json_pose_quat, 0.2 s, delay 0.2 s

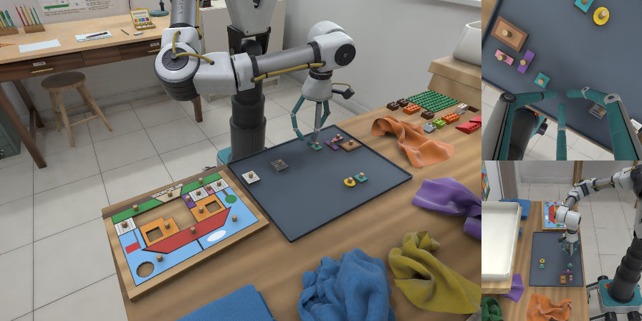R 408 -41 784, -1 -1 -100, 2 -100 1, 22, tips 0 -17 199, 15 9 199, -15 8 199. Base. Camera 912 -582 1288, -66 39 -64, 52 86 -1
{"arm": {"position": [0.408, -0.041, 0.784], "rotation": [0.005, 1.000, 0.012, -0.003], "gripper": 0.022, "thumb": [0.000, -0.017, 0.199], "index": [0.015, 0.009, 0.199], "middle": [-0.015, 0.008, 0.199]}, "base": [0.000, 0.000, 0.000]}

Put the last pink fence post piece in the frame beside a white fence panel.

{"arm": {"position": [0.408, 0.076, 0.778], "rotation": [0.002, 1.000, -0.020, -0.001], "index": [0.014, 0.008, 0.199]}}
